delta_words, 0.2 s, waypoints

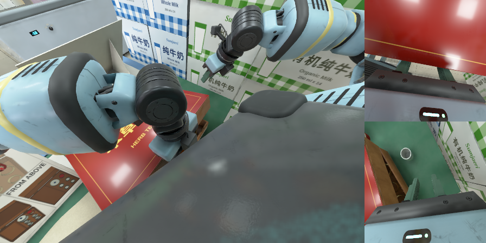R 104 326 416, -26 91 31, 77 0 64, 32. L 3 336 104, 18 98 -12, 55 0 84, 60. Base. Head -36 58. Camera 489, 0 85 53, 100 0 0

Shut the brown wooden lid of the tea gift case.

R away 1 tipaway 0 L right 15 down 76 near 5 tipaway 6 tipleft 9 close 6 B500500500
